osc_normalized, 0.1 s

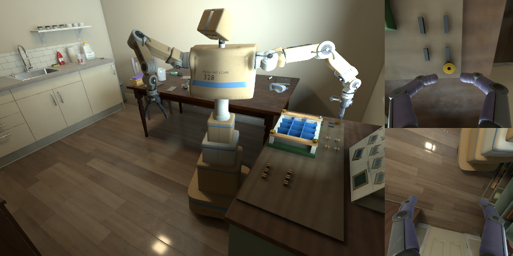R 295 -367 148, 0 0 -100, 0 100 0, 126, tips 0 -74 146, 0 74 147. L -49 755 57, 0 0 -100, -96 27 0, 39, tips 0 28 130, 0 -28 130. Base. Camera 1343 225 713, -82 -28 -49, -29 96 -6

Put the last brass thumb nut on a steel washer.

[0.000, 0.000, 0.000, 0.000, 0.000, 0.000, -1.00, 0.000, 0.000, 0.000, 0.000, 0.000, 0.000, -0.001, -0.001, -0.041, 0.000, 0.000, 0.000, 0.38, 0.000, 0.000, 0.000, 0.000, 0.000, 0.000, 0.000, 0.000, 0.000]
